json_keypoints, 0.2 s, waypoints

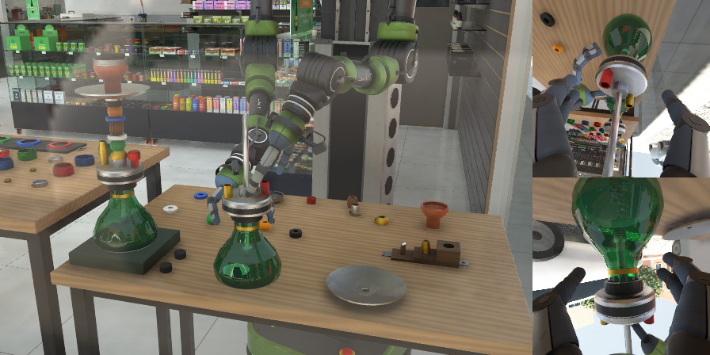R 557 54 822, 60 65 -47, -74 68 0, 104, tips 0 -60 145, 12 64 146, -12 58 146. L 580 127 934, 3 -44 -90, 97 22 -7, 117, tips 0 68 146, 12 -67 146, -12 -67 146. Base. Camera 1451 727 1277, -79 -54 -31, -56 83 0
{"right": {"points": [485.8, -23.7, 878.7, 603.0, 12.0, 821.8, 511.6, 95.9, 821.5], "thumb": [0.0, -60.1, 144.8], "index": [11.5, 63.9, 146.3], "middle": [-11.5, 58.0, 146.5]}, "left": {"points": [575.6, 180.3, 1041.4, 646.6, 142.3, 929.0, 513.0, 112.1, 938.8], "thumb": [0.0, 67.6, 145.7], "index": [11.5, -67.0, 146.4], "middle": [-11.5, -66.8, 146.3]}, "base": [0.0, 0.0, 0.000]}

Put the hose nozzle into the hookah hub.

{"right": {"points": [471.4, -40.3, 891.9, 587.1, -3.5, 834.5, 498.2, 78.2, 834.5], "thumb": [0.0, -59.5, 145.0], "index": [11.5, 58.0, 146.2], "middle": [-11.5, 59.3, 146.0]}, "left": {"points": [574.2, 186.5, 1048.2, 644.7, 149.5, 935.1, 511.4, 118.0, 945.8], "index": [11.5, -66.6, 146.4], "middle": [-11.5, -66.4, 146.3]}, "base": [0.6, 0.1, 0.000]}
